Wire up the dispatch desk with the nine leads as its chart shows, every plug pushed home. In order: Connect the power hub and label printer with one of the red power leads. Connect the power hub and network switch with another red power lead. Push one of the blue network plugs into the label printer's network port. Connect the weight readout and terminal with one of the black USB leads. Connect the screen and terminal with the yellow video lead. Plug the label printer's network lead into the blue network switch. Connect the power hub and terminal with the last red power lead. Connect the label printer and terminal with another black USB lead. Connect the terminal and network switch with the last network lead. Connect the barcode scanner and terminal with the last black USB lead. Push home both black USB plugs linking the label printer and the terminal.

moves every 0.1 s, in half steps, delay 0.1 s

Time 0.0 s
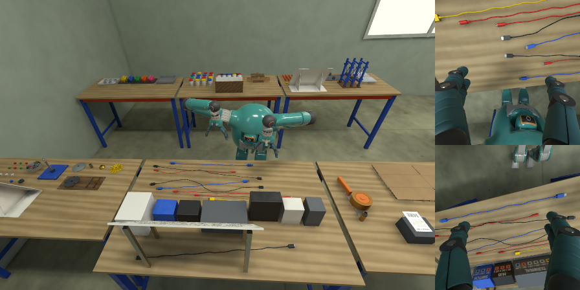C539 R485717543500600499597499474126t500425646i512574647m488574647e434680595 L557718493500600500404500527126t500575645i512426647m488426647e626674520

hold
R500494500e497504493 L500492500e501504496
R501478503499500502500e494504484 L501476503e501506488
R501460503497500501500e493494481 L501460503497500501500e499496487
R501448503497500501500e497482483 L501446503e497484491
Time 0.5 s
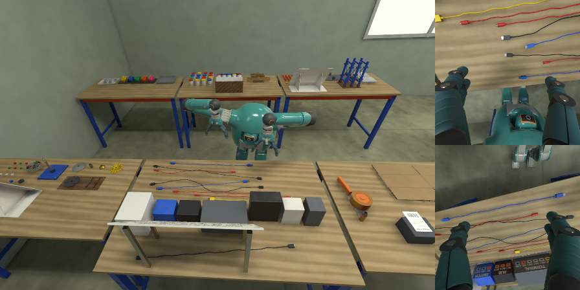C539 R485710543500600498597499474126t500425646i512574647m488574647e434680593 L557711494499600499404500527126t500575645i512426647m488426647e626674518

R499440504e503474485 L502436504497500501500e492474497
R501444503e504472491 L502444504e492470504
R502456501500500500500e505472496 L501458503e493470507
R500462500e506474499 L500462500e494470508
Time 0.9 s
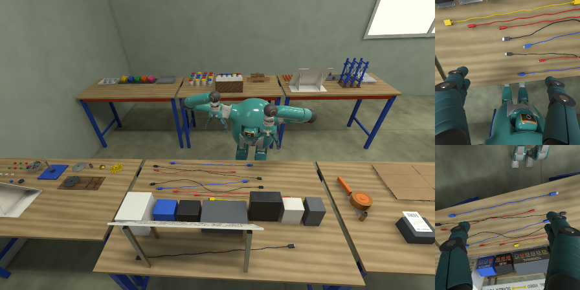C539 R485699544500600497597499474126t500425646i512574647m488574647e434674591 L557699494499600498404500527126t500575645i512426647m488426647e625668519

R500462500e504474501 L500462500e491470511
R498466499e507478500 L498468499e488474514
R498480496e510486499 L498484496503500499500e487480516
R498498492503500499500e508500496 L498502492504500498500e486496510
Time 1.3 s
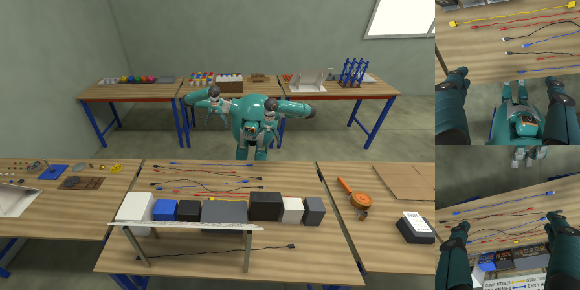C539 R485692543500600497597499474126t500425646i512574647m488574647e436669591 L557692494499600499404500527126t500575645i512426647m488426647e622662522

R498510492e504510491 L498514492e491510499
R499510494503500499500
L501498498500500500500
hold
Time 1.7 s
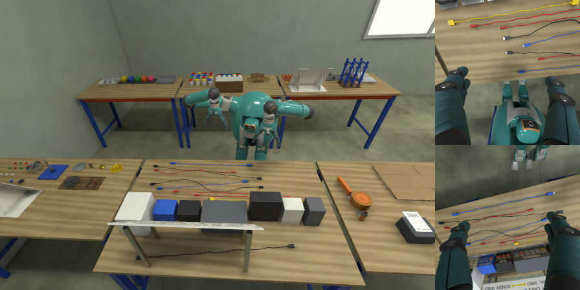C539 R484694542501600500597499474126t500425646i512574647m488574647e436671589 L557695493500600500404500527126t500575645i512426647m488426647e621664521

hold
L499498502
L494502501501500503500
L489504505504500508500
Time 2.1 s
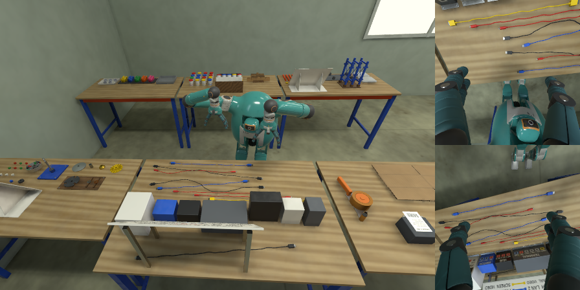C539 R484694542501600499597499474126t500425646i512574647m488574647e436671589 L556695493499600501404498527126t500575645i512426647m488426647e621664521

L485504512507500512500
L479506517509500516500e510504499
L472508520513500521500e513506499
L467508524518498524500e514510497
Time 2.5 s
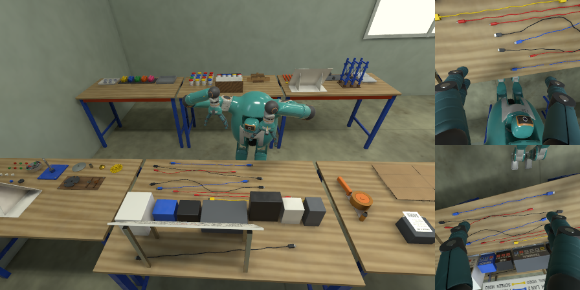C539 R485694543501600499597499474126t500425646i512574647m488574647e436671589 L551697498486599509405484526126t500575645i512426647m488426647e623665521

L461508529520496528500e516516494
L458502534522494532500e521518494
L455494539527494535500e522520496
L452486543532492538500e524522497
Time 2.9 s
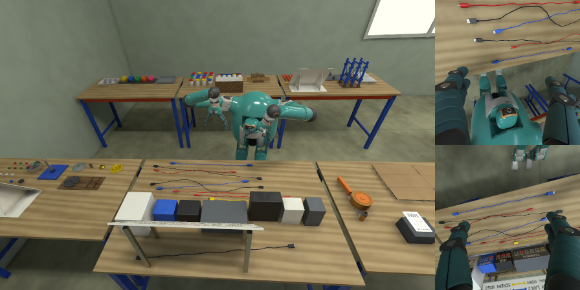C539 R485694543501600499597499474126t500425646i512574647m488574647e436671589 L541696506463589526411458516126t500575645i512426647m488426647e627669520

L451478544538488540500e527524496
L452466543542484542500e528526497
L456456538547480541500e531530497
L460440531553476543500e534528499
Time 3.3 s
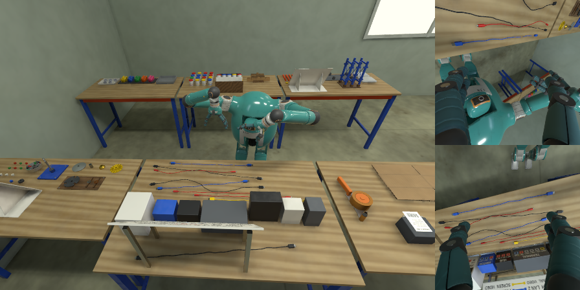C539 R485694543501600499597499474126t500425646i512574647m488574647e436670589 L531689515438566543425435492126t500575645i512426647m488426647e633674519

L465436520560474543500e534532499
L473424508564472540500e537532503
L482420491568468538500e537534503
L493422471575464535500e540534505
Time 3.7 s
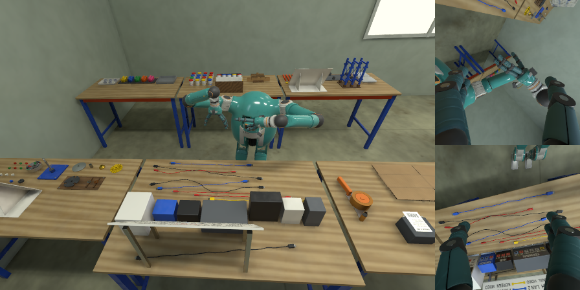C539 R485694543501600499597499474126t500425646i512574647m488574647e436671589 L525672517415522547452432445126t500575645i512426647m488426647e640680519

L503428452580464532500e540534508
L512438436582462528500e538532508
L517456420584462522500e537532510
L520476415582462518500e532530509
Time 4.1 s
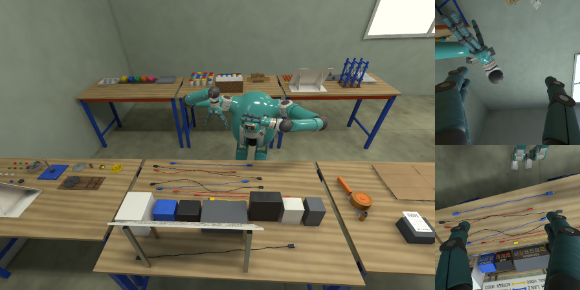C539 R485694543501600499597499474126t500425646i512574647m488574647e436671589 L526658502404482521484474405126t500575645i512426647m488426647e648687521

L521490418574462516500e529526510
L518510426565462510500e523524508
L515522438558464503500
L512532450550466497500
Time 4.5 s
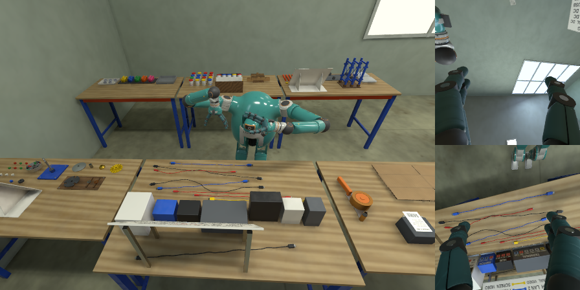C539 R485694543501600499597499474126t500425646i512574647m488574647e436671589 L530659485405474482512524404126t500575645i512426647m488426647e653691523

L512542460546466492500
L516556469544468488500e508518503
L521564480544470484500e508518503
L524576489542474480500e506516502
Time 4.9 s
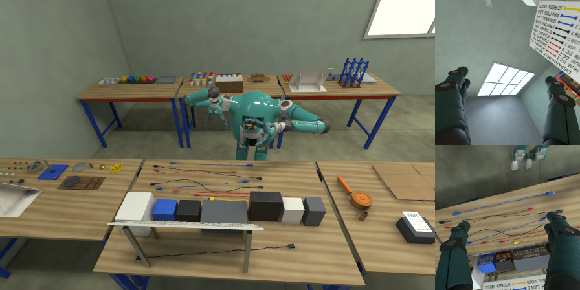C539 R485694543501600499597499474126t500425646i512574647m488574647e436671589 L534671478411494454536552423126t500575645i512426647m488426647e655695524

L527580499540476476500e508512503
L533586508539478473500e508510503
L539588517540478472500e508506506
L550594519543478468500e508504506
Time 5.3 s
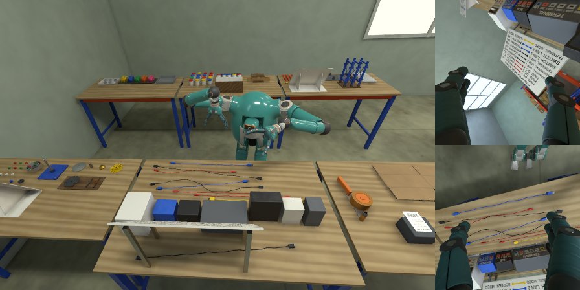C539 R485694543500600499597499474126t500425646i512574647m488574647e436671589 L543693479424530442562562452126t500575645i512426647m488426647e657698524

L563592518544476467500e512494508
L578600516548472464500e517488511
L595592516553468463500
L608584519555464464500
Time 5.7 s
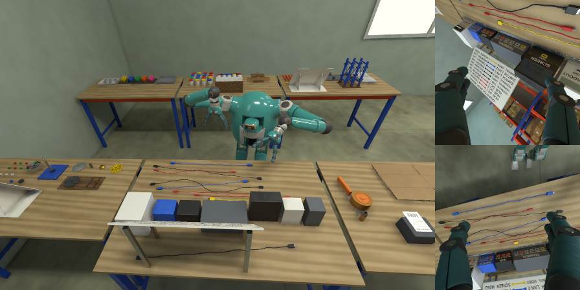C539 R485694543500600499597499474126t500425646i512574647m488574647e436670590 L562714483450568447584554490126t500575645i512426647m488426647e661695527

L613572522553462468500e526468519
L611556528550462471500e526466522
L603540533545462475500e524472521
L594528536542466477500e520474521
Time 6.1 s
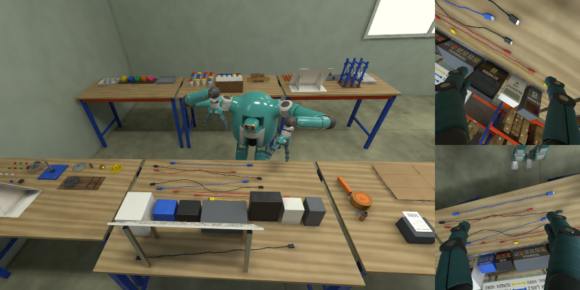C539 R485694543501600499597499474126t500425646i512574647m488574647e436671589 L583725489476590463590535525126t500575645i512426647m488426647e667689532

L585522538538470479500e517476518
L574510537531472482500e517478518
L563510535528476483500e513488513
L551502532523482487500e510486514
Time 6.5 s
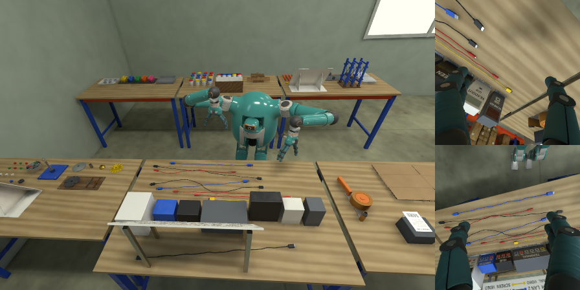C539 R485694543501600499597499474126t500425646i512574647m488574647e436671589 L600729498495598483586513550126t500575645i512426647m488426647e671685536

L542500528519484489500e509490511
L532500524516488491500e506490509
L523500516512492493500
L512496508507496497500
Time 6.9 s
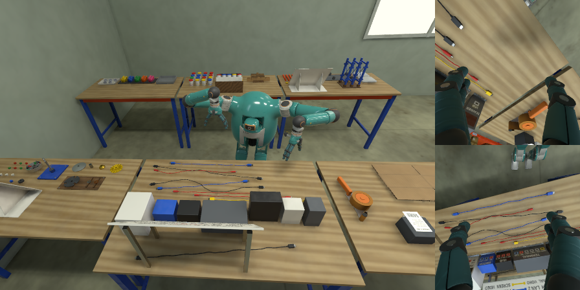C539 R485694543500600499597499474126t500425646i512574647m488574647e436670590 L608729503503600495581501559126t500575645i512426647m488426647e673683539

L505502503
hold
hold
hold
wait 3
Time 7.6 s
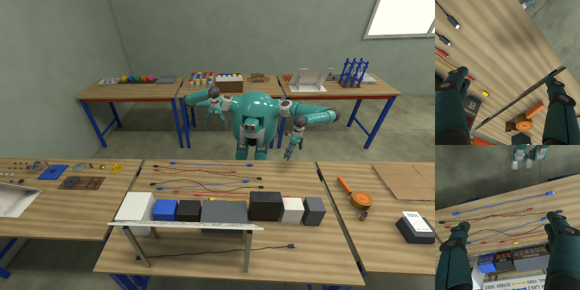C539 R485694543500600499597499474126t500425646i512574647m488574647e436671589 L608729503503600496581500559126t500575645i512426647m488426647e673683539

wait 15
R503512499500508500500t500506500i500494500m500494500e498494506 L503506499500496500500t500493500i500507500m500507500
R505524496499518502500t500512500i500488500m500488500e497490512 L505512496500492500500t500488500i500512500m500512500
R509536494496526502500t500511500i500489500m500489500e496492514 L508518496500488500500t500489500i500511500m500511500
R510544492494532501500t500509499i500490499m500490499e497490515 L511520495500486500500t500491500i500511500m500511500
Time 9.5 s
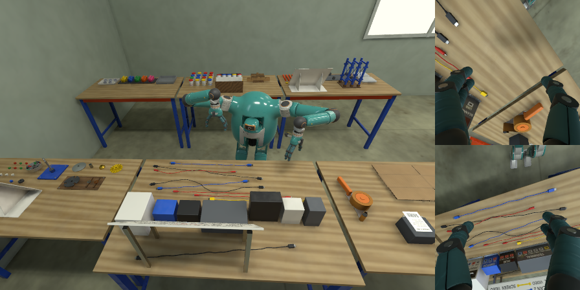C539 R486698542499600498593500463110t500436646i512563647m488563647e436669591 L609731503503600496578500563110t500564646i512437647m488437647e674683539

R510550492496534502500t500507500i500489500m500489500e497496508 L512526493500486500500t500493500i500511500m500511500
R510550492496534502500t500506500i500489500m500489500 L512526493500486500500t500494500i500511500m500511500
R512550493496534502500t500506500i500488500m500488500 L512524493500484500500t500494500i500511500m500511500
R512548493496534502500t500507500i500489497m500489497 L512522493498484499500t500494499i500511497m500511497
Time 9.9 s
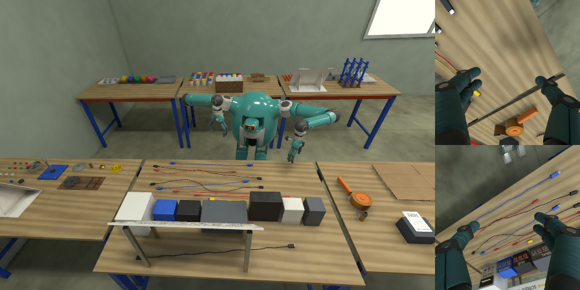C539 R488711540496600495578500438086t500445646i512548647m488548647e436670592 L612737501504600497569500572086t500555646i512452647m488452647e675685540

R513550492496534502500t500507499i500489492m500489492 L512524493500486500500t500493500i500511493m500511493
R511552491496536502500t500508500i500487486m500487486 L512524493500486500500t500492500i500512487m500512487
R510550492498536503500t500509497i500488487m500488487 L510524492500486500500t500491497i500512487m500512487
R512550493498534503500t500509494i500489492m500489492 L510524492500486500500t500491494i500511491m500511491
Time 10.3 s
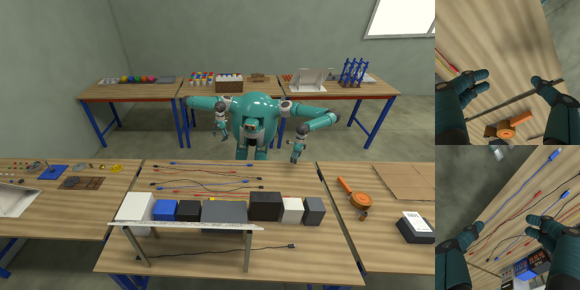C539 R490721538493600495562500421062t500453645i512533634m488533634e436673588 L614742500504600497562500579063t500546645i512467635m488467635e676687540

R513550492498534503500t500509490i500490497m500490497 L512524493500484500500t500491490i500510496m500510496
R511550491498534503500t500513487i500494499m500494499 L512524493500484500500t500488487i500509499m500509499
R511550491497534505500t500511490i500494500m500494500 L512524493500486500500t500489489i500506499m500506499
R511550491497534505500t500508494i500495499m500495499 L512524493500486500500t500492494i500505500m500505500
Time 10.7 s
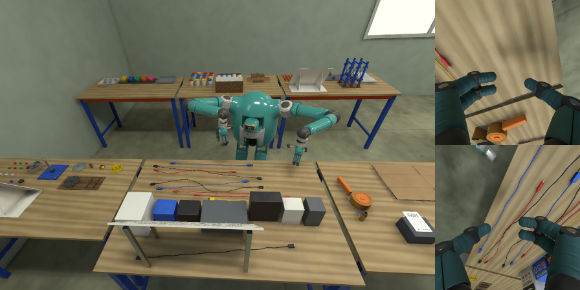C539 R493732536489599496539500408038t500469631i512524631m488524631e438676583 L617747498504600498552500585038t500532631i512477631m488477631e677688541

R510548492498534503500t500505498i500495500m500495500 L512524493500486500500t500494498i500504500m500504500
R512550493498534503500t500505500 L511524495500486500500t500495500
R513550492499536504500t500506500e518514473 L511524495498486499500t500495500
R511550491499536504500t500505499i500499499m500499499 L512524493497484501500t500496499i500501499m500501499
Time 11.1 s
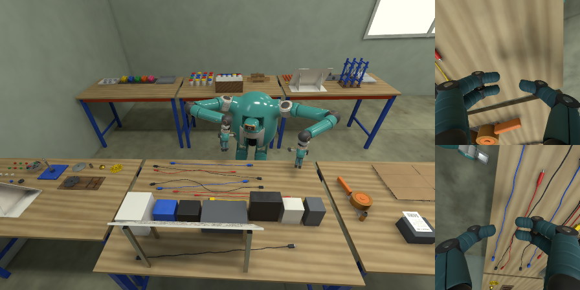C539 R495744534484599499510500401026t500476629i512519631m488519631e441680577 L619753497505600498542500591026t500524629i512481631m488481631e678690541

R511548491499534504500t500509496i500494497m500494497 L510524492499484502500t500492497i500505497m500505497
R510552492499534504500t500501500i500499500m500499500 L512526493500486500500t500499500i500501500m500501500
R511546491499532504500t500505499i500496499m500496499 L510522492500486500500t500495499i500504499m500504499
R510542492501528503500t500499502i500503501m500503501 L509520494500488500500t500500502i500497502m500497502
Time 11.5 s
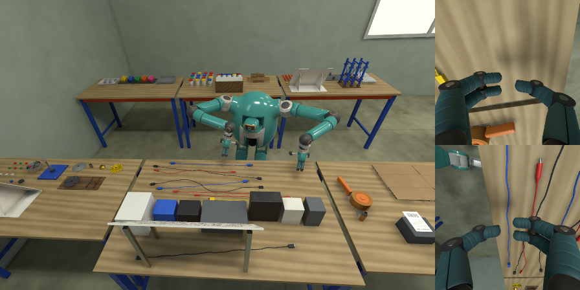C539 R498754533481598503485501401017t500482628i512516629m488516629e445685571 L622758495505600498531500595018t500519628i512484630m488484630e678691542

R509536494501524503500i500503501m500503501 L508518496500490500500
R506530494499520502500 L507514497500492500500i500497501m500497501
R504518498499512502500 L504508498500494500500
hold
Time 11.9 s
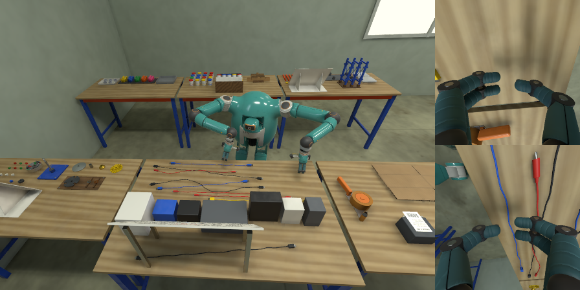C539 R499760532481598506473500404021t500480629i512519630m488519630e447689568 L623761495505600499526500597022t500520630i512481631m488481631e678692542

hold
R498498499500500500500
hold
hold
B501498500
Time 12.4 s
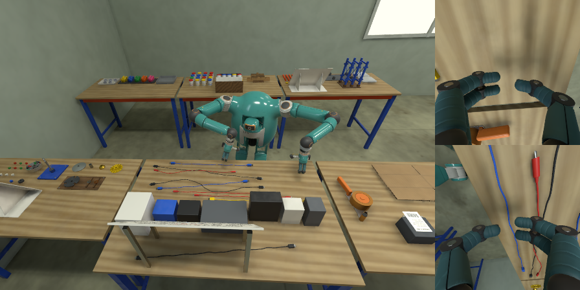C539 R499760532481598506473500404021t500480629i512519631m488519631e447689568 L623761495505600499526500597022t500520630i512481631m488481631e678692542

B503495501
B505492503
B507489504
B509485504
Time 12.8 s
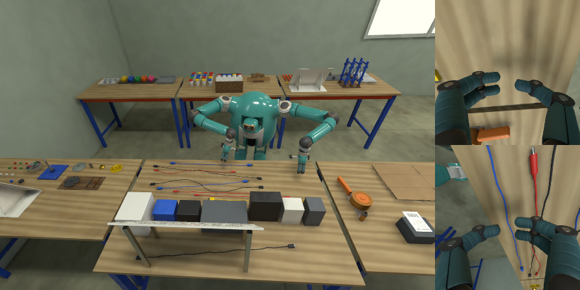C539 R495760530480598505474500403021t500480629i512519631m488519631e444689566 L620761494505600499525500597022t500520630i512481631m488481631e675692542

B511482504
B513479505
B515477507
B516474508
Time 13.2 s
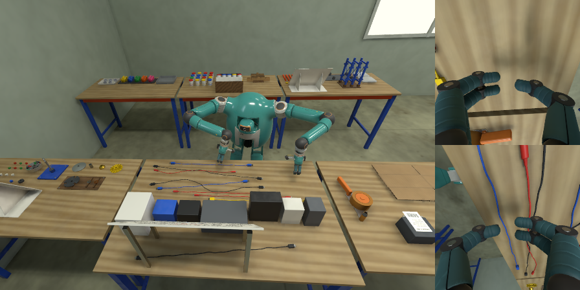C539 R487760526480598505475500403021t500480629i512519631m488519631e435689561 L612761492505600499524500597022t500520630i512481631m488481631e667692540

B518471508
B519469508
B520468509
B521466509
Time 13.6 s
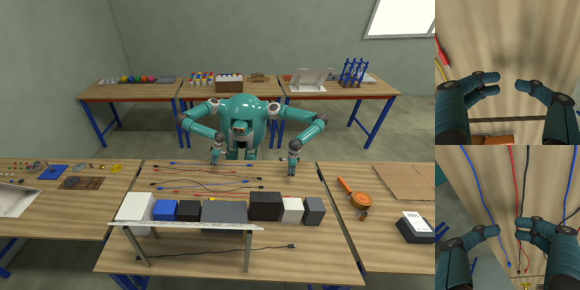C539 R473760519480598505478500402021t500480629i512519631m488519631e422689554 L599761488505600499521500598022t500520630i512481631m488481631e654692539

B522464510
B523463510
B524462511
B524461511
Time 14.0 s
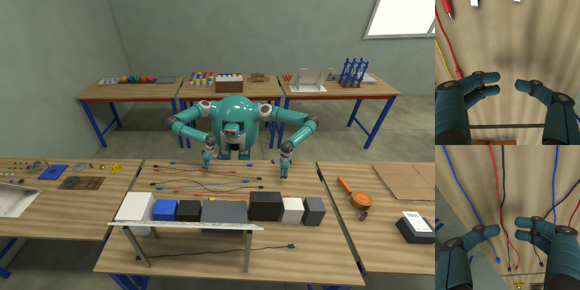C539 R460760511480598504481500402021t500480629i512519631m488519631e406689544 L586761485505600499518500598022t500520630i512481631m488481631e638692536

B524461511
B524462510
B525462510
B524462510
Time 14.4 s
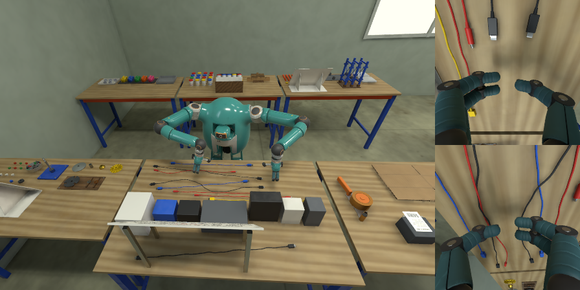C539 R442760501480598503484500401021t500480629i512519631m488519631e389689533 L570761479505600499515500599022t500520630i512481631m488481631e622692532

B523462511
B523464510
B522465510
B520467509
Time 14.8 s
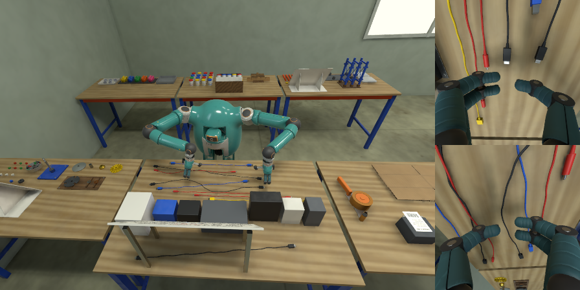C539 R430760493480598503487500401021t500480629i512519631m488519631e374689522 L558761474505600499512500599022t500520630i512481631m488481631e606692529

B519469509
B518471508
B517473507
B515476506
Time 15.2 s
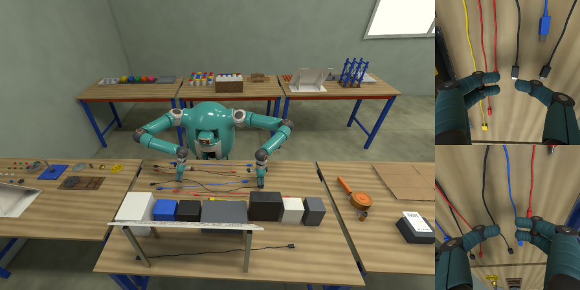C539 R418760485480598502489500401021t500480629i512519631m488519631e362689513 L547761470505600499509500600022t500520630i512481631m488481631e594692525

B513479506
B511482505
B510484505
R502500501 B508487504
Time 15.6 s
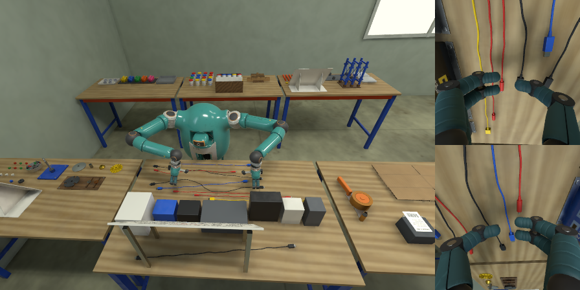C539 R411760480480598502491500400021t500480629i512519631m488519631e354689507 L540761466505600500508500600022t500520630i512481631m488481631e586692523

B506491502
B503494501
hold
hold
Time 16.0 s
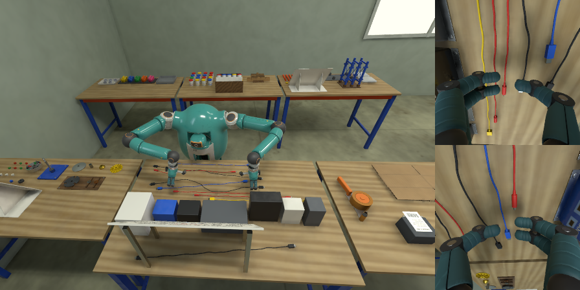C539 R409760479480598502492500400021t500480629i512519631m488519631e352689505 L538761466505600500507500600022t500520630i512481631m488481631e583692522

hold
hold
hold
hold
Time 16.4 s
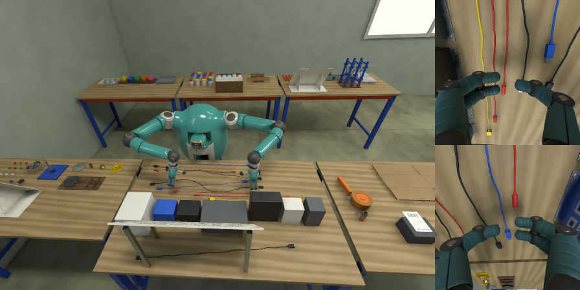C539 R409760479480598502492500400021t500480629i512519631m488519631e352689505 L538761466505600500507500600022t500520630i512481631m488481631e584692522

hold
R516500494 L522500496
R534502489 L544500491
R553502482 L568502485
R563502477 L583502483
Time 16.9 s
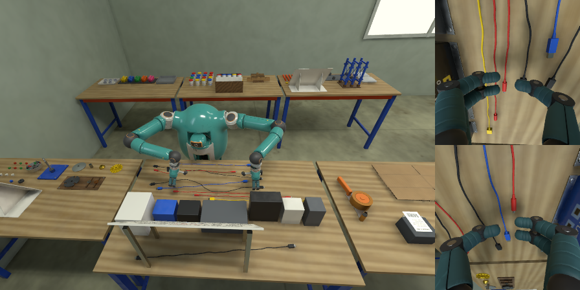C539 R415760476480598502492500400021t500480629i512519631m488519631e358690501 L546761464505600500507500600022t500520630i512481631m488481631e585691525

R568502478 L589502482
R568502478 L592502482
R567502475 L592500482
R567504475 L590500481
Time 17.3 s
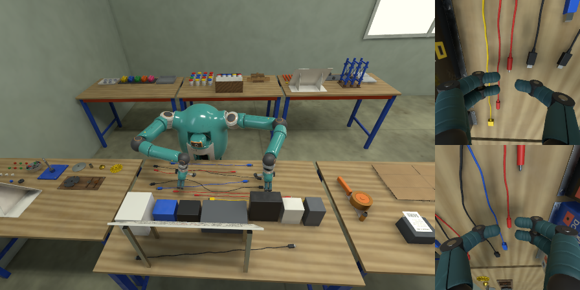C539 R428760472480598502491500400021t500480629i512519631m488519631e372692495 L564761460505600500507500600022t500520630i512481631m488481631e587690530

R566508477 L590502481
R563514477e564506487 L586508483
R555524482 L578520484
R543532486498498499500 L562534486
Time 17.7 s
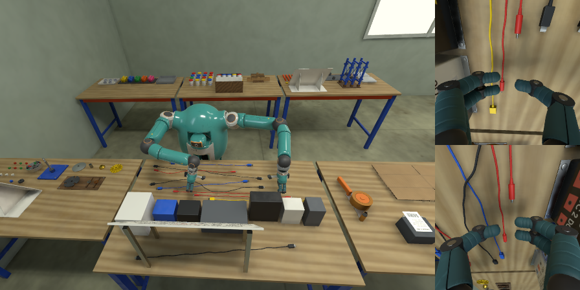C539 R442763467480598502491500400021t500480629i512519631m488519631e386695492 L583762456504600500507500600022t500520630i512481631m488481631e587692529

R531534489 L544538491
R520528492 L528532494
R511518495 L516522498
R506508499 L506512499
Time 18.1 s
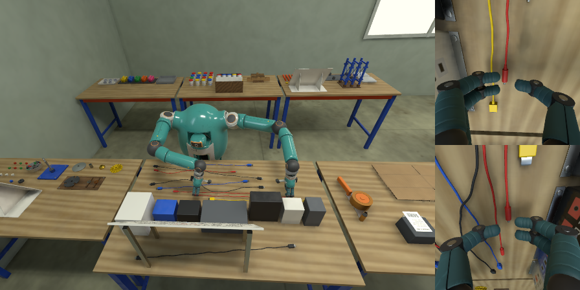C539 R449769464480598501492500400021t500480629i512519631m488519631e392699491 L592770454504600500507500600022t500520630i512481631m488481631e587696527

R503504499 L501504498
L501502498
hold
hold
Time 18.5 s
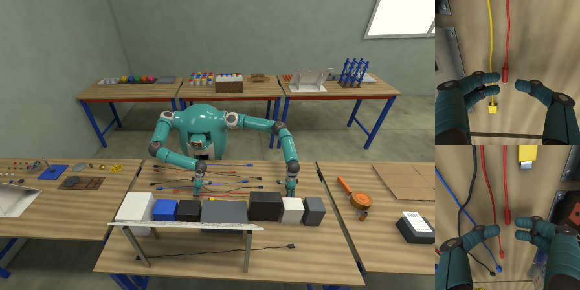C539 R449770464480598501492500400021t500480629i512519631m488519631e392699491 L592771454505600500507500600022t500520630i512481631m488481631e586697527

hold
R497508501 L498508499
R497518501501500498500 L499516497500502500500e497500493
R497530501 L501528496501504498500
R497534498 L502530494
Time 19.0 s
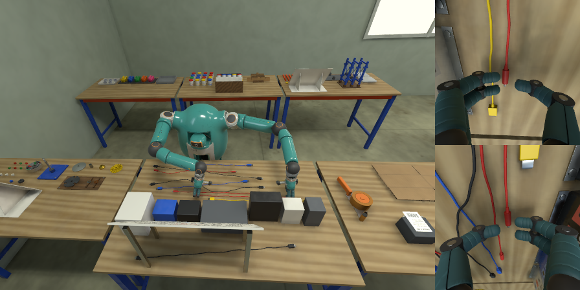C539 R449774464481598502492500400021t500480629i512519631m488519631e392701491 L592774453505600500509500600022t500520630i512481631m488481631e586697526

R498530499 L501530496
R499524502 L498524499
R500518500 L500516500
R500512500 L500510500
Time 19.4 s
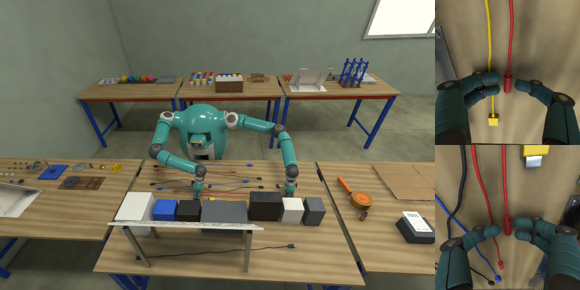C539 R448779464481598502492500400021t500480629i512519630m488519631e392705492 L592780453505600500509499600022t500520630i512481631m488481631e585700525

hold
L500502500
hold
Ri500501502
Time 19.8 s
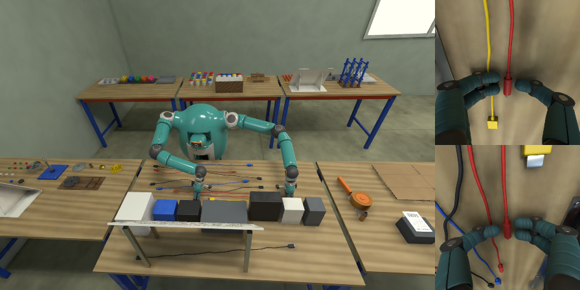C539 R448779464481598501492500400021t500480629i512518629m488519631e392705492 L592780453505600500509500600022t500520630i512481630m488481631e585700525

hold
Ri500502502
hold
Rt500502500i500500502m500498500 Lt500496500i500502500m500503500
Rt500505500i500496501m500495500 Lt500494500i500505500m500505500
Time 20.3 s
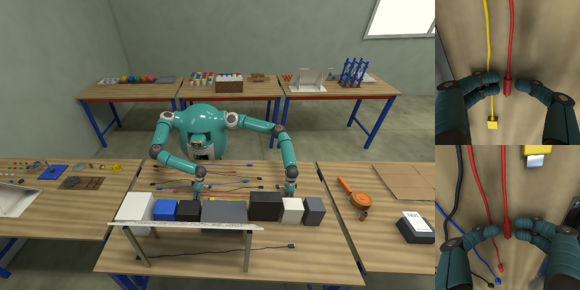C539 R448779464481598501492500400021t500480629i512518629m488519631e392705492 L592780453505600500509500600021t500519630i512481630m488481631e585700525

R501502503 Lm500505500
Rt500504500i500496501m500495500 L502502501t500496500i500505500m500505500
Rt500503500i500496501m500495500 Li500505500m500505500
Rt500503500i500496501m500495500 Lt500497500i500505500m500505500
